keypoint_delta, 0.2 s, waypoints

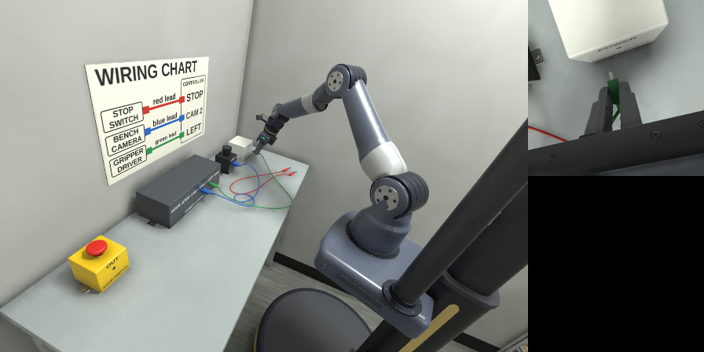R 63 515 1036, -31 94 13, 39 0 92, 11. Base. Camera 576, 10 53 84, 98 -18 0

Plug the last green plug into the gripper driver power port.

R493510525503500508493500488 B500500500
